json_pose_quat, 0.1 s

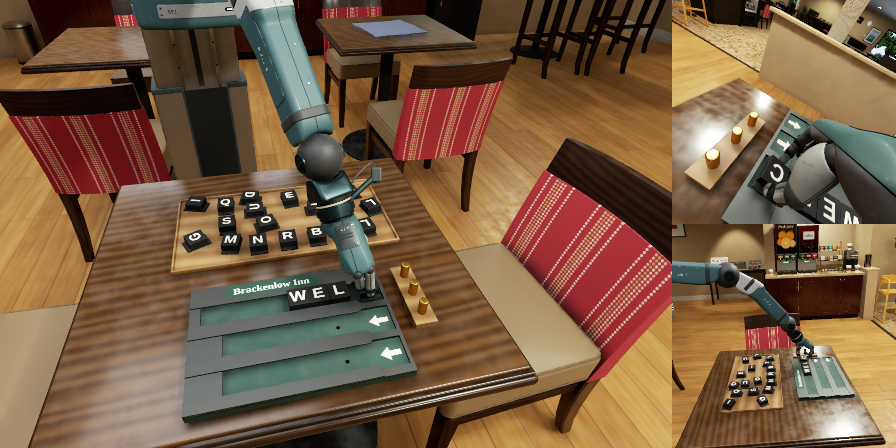R 725 214 799, -11 26 -96, 98 -12 -15, 20, tips 16 22 125, 15 71 125, 6 44 65. Camera 1182 -1 1328, -74 25 -62, 32 95 1
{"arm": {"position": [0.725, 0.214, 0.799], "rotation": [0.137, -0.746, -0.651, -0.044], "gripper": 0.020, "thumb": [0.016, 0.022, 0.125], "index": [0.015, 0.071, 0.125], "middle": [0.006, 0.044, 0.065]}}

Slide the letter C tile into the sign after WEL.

{"arm": {"position": [0.727, 0.214, 0.798], "rotation": [0.133, -0.746, -0.651, -0.047], "gripper": 0.005, "thumb": [0.016, 0.029, 0.124], "index": [0.016, 0.065, 0.124]}}
